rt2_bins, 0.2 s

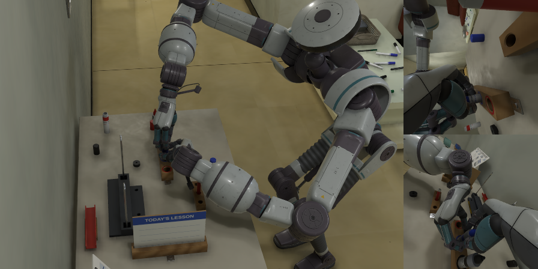R 745 -58 121, 1 -1 -100, 71 70 0, 20, tips 22 37 154, 34 77 155, 9 77 155. L 744 -52 72, 43 -74 -52, 87 50 0, 17, tips 21 -39 153, 33 -76 154, 9 -75 155. Base. Camera 1307 1384 1384, -35 -70 -62, -91 41 4

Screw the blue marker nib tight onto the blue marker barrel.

0 128 128 128 128 128 128 246 128 130 127 128 129 127 128 129 127 128 128 128 128 128 128 250 128 128 128 128 128 128 128 128 128 128 128 128
